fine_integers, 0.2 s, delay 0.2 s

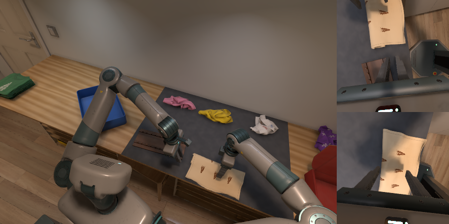R 500 -285 965, -1 0 -100, -99 -14 0, 86. L 423 -83 982, 12 -24 -96, -99 -15 -9, 19. Base. Camera -1 -242 1820, 59 33 -74, 52 -85 3
50005,-28511,96491,23763,-20536,-96,8633,42347,-8319,98232,22747,-19856,3777,1927,0,0,0

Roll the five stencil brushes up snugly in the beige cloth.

51265,-26888,96283,23803,-20552,-83,8633,42406,-8304,98236,22719,-19871,3779,1927,0,-1,1
